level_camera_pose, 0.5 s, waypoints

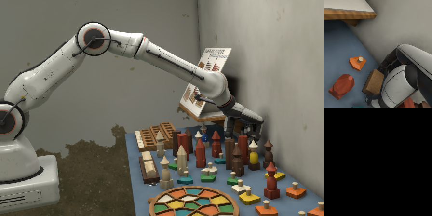R 265 403 1326, 0 100 -1, 87 0 49, 45, tips 23 21 177, 22 109 178, 9 64 89, -14 61 79, -31 60 72. Base. Camera 433, -1 17 99, 100 8 0
R566601582500600499587500549045t500500500i500500500m500500500r500500500l500500500 B500500500

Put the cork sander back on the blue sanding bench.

R566601582500600499587500549055t499492500i500509500m500497511r500497506l501497506
